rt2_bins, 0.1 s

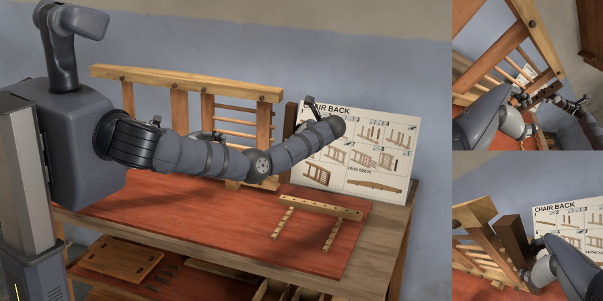R 710 -224 234, -21 77 -61, 96 27 0, 25, tips 15 27 124, 23 68 125, 5 67 125, -10 42 56, -22 41 51. L 533 -70 233, 26 -96 -1, -96 -26 0, 40, tips 15 -19 125, 24 -74 126, 7 -74 125, -10 -40 66, -21 -39 59. Base. Camera -703 -1148 1000, 69 58 -43, 64 -77 -1

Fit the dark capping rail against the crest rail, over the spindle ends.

0 130 129 128 128 128 128 227 128 128 128 128 128 128 128 128 128 128 128 128 128 128 128 128 128 128 128 128 128 151 128 128 128 128 128 128 128 128 128 128 128 128 128 128 128 128 128 128
